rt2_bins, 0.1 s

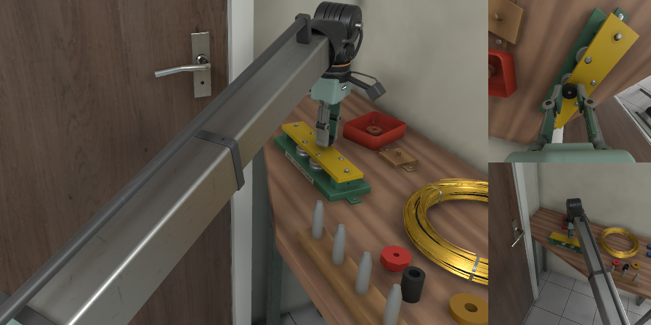R 834 580 67, 0 0 -100, -85 -53 0, 24. Base. Camera 355 -196 519, 31 81 -50, 93 -36 0

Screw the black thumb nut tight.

0 128 127 128 128 128 86 254 128 128 128
